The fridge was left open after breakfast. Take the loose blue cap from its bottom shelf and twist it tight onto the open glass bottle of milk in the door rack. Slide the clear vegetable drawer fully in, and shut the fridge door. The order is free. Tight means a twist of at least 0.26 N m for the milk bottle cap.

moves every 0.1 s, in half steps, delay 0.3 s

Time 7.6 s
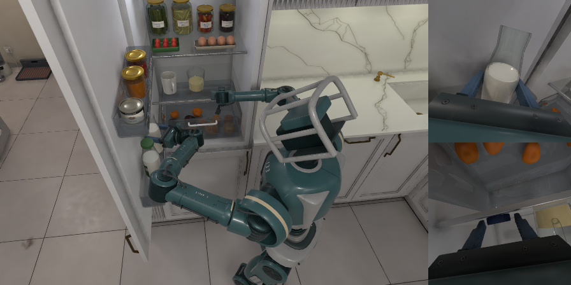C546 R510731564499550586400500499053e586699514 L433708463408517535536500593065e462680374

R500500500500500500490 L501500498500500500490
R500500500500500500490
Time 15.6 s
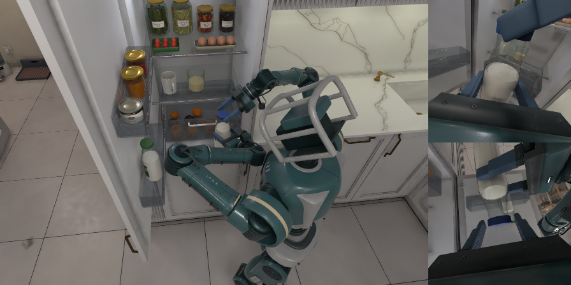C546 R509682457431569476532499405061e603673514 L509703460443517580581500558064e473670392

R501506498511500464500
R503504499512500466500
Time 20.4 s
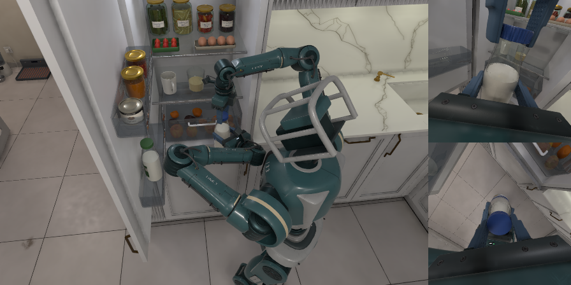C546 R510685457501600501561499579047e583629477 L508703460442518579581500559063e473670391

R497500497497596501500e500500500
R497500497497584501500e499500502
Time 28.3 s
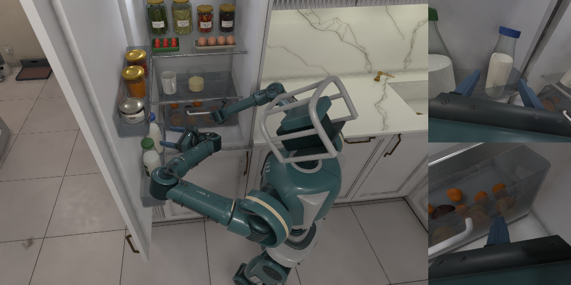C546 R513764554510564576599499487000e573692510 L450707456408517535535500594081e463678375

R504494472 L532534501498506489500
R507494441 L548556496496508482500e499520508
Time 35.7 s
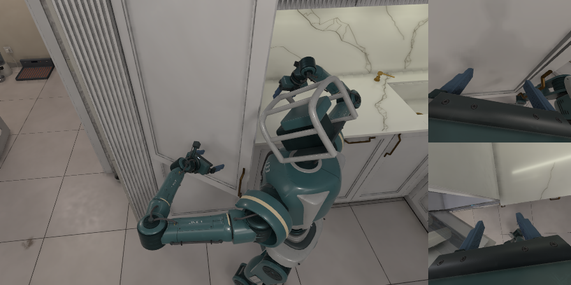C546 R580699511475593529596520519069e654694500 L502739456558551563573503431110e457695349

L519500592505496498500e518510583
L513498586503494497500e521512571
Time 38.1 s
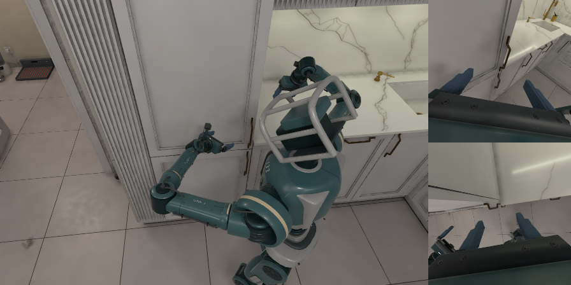C546 R580699511475593529596520519069e654694500 L513738478556545569576504436110e460696370

L502500482
hold
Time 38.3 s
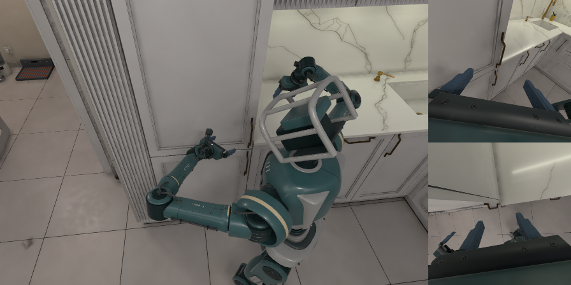C546 R580699511475592529596520519069e654694500 L514738470556545569576504436110e458694364

hold
hold
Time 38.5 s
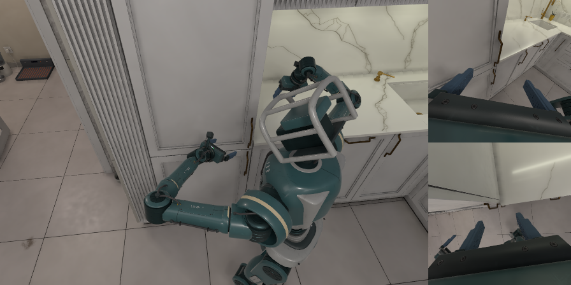C546 R580699511475593529596520519069e654694500 L514738468556545569576504436110e458693363

hold
hold
L501500503
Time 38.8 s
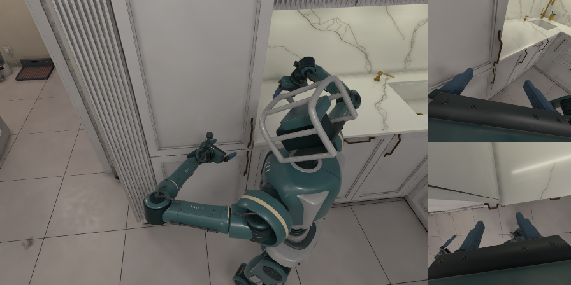C546 R580699511475593529596520519069e654694500 L514738468557545569576503435110e458694362

hold
hold
hold
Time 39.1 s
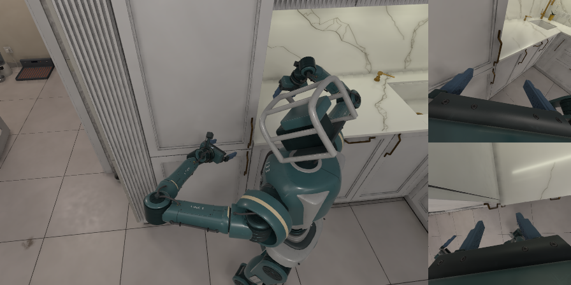C546 R580699511475592529596520519069e654694500 L514738468557545569576503435110e458694363

hold
hold
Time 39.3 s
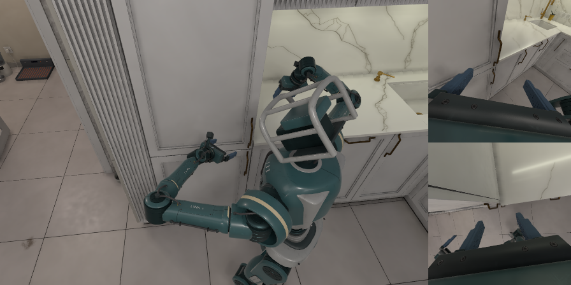C546 R580699511475592529596520519069e654694500 L515738468557545569576503435110e458694363

hold
hold
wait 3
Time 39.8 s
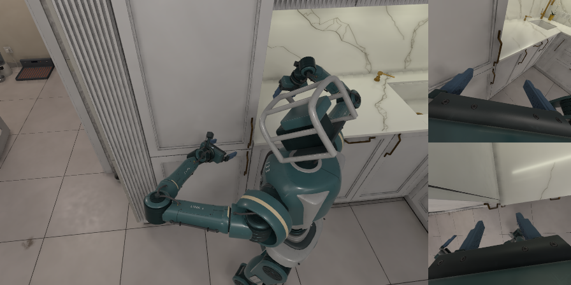C546 R580699511475592529596520519069e654694500 L515738468557545569576503435110e458694363

hold
hold
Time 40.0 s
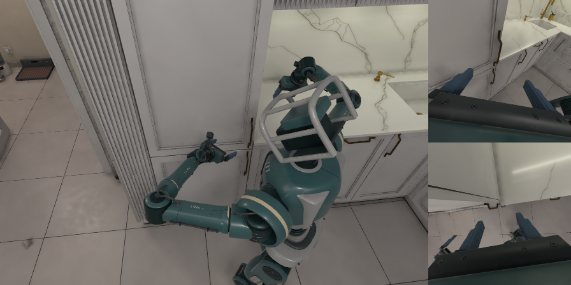C546 R580699511475592529596520519069e654694500 L515738468557545569576503435110e458694363

hold
hold
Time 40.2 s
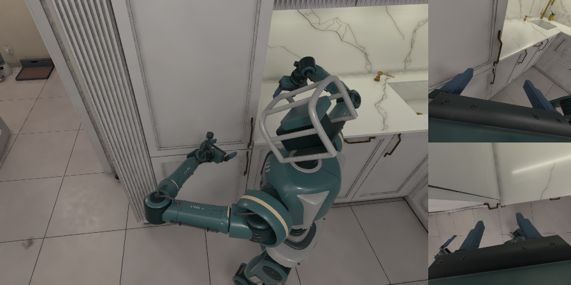C546 R580699511475592529596520519069e654694500 L514738468557545569576503435110e458694363

hold
hold
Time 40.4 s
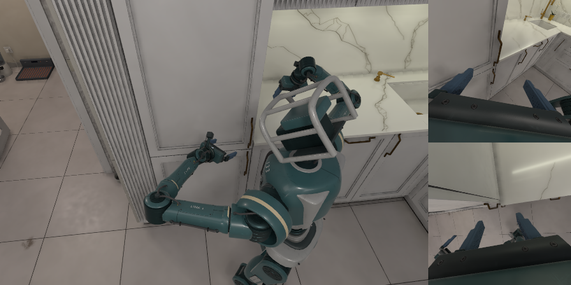C546 R580699511475592529596520519069e654694500 L514738468557545569576503435110e458694363

hold
hold
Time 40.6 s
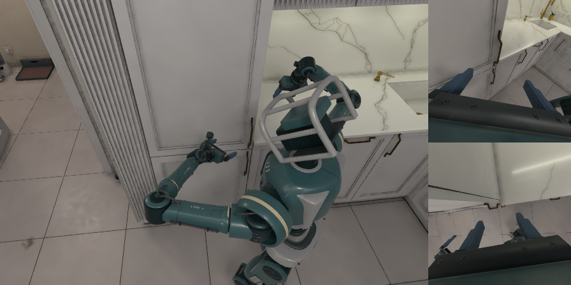C546 R580699511475592529596520519069e654694500 L514738468557545569576503435110e458694363

done
